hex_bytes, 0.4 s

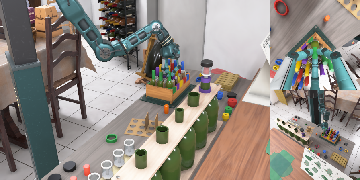R 148 593 1371, 0 100 0, -97 -1 25, 11, tips 0 -14 152, 12 7 152, -12 7 152. Base. Camera 751, -2 44 90, 100 4 0

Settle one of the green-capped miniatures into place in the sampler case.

802811874800800800FFF8006FE89C9398B98F26DB8B38E5800800800
